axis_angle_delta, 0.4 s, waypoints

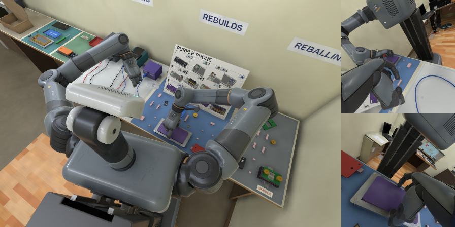R 349 -57 26, 0 -2 -100, -93 36 0, 40, tips 17 10 115, 28 87 115, 6 44 66, -13 41 59. L 517 224 140, -1 0 -100, 63 77 -1, 9, tips 17 -28 108, 26 -64 109, 6 -44 75, -13 -40 67. Base. Camera -35 -150 843, 50 14 -85, 29 -96 1

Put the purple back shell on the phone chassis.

right position: 0.0 0.0 0.0; gripper: 4.2; thumb: 0.0 -0.2 0.3; index: 0.0 0.2 0.3; middle: 0.0 0.0 0.1; ring: 0.0 0.0 0.0
left position: 0.0 0.0 0.0; gripper: 0.9; thumb: 0.0 0.0 0.0; index: 0.0 0.0 0.0; middle: 0.0 0.0 -0.1; ring: 0.0 0.0 0.0
